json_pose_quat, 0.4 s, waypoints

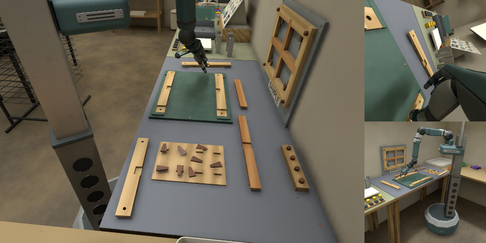R 584 172 878, 38 -30 -88, 62 79 0, 36, tips 16 12 124, 15 81 125, 6 44 74. Base. Camera -55 -716 1366, 39 69 -62, 87 -49 1
{"arm": {"position": [0.584, 0.172, 0.878], "rotation": [0.235, 0.316, 0.916, -0.081], "gripper": 0.036, "thumb": [0.016, 0.012, 0.124], "index": [0.015, 0.081, 0.125], "middle": [0.006, 0.044, 0.074]}, "base": [0.000, 0.000, 0.000]}

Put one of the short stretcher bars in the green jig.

{"arm": {"position": [0.585, 0.172, 0.878], "rotation": [0.236, 0.317, 0.915, -0.083], "index": [0.015, 0.082, 0.125]}, "base": [-0.002, 0.000, 0.127]}
